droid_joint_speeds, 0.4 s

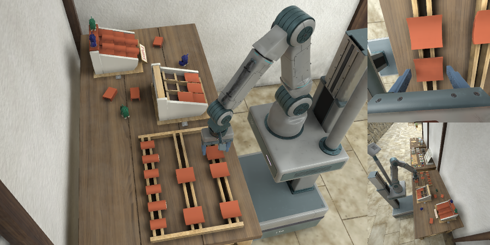R joints -6 11 10 132 -2 37 111, 395 92 47, -1 1 -100, 100 -5 -1, 80. Torso joints 410. Base. Camera 690 795 1169, -14 -60 -79, -97 23 1

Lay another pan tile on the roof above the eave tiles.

[-0.02, 0.07, -0.01, 0.02, -0.02, -0.09, 0.02, 0.27, 0.000, 0.000, 0.000, 0.000]
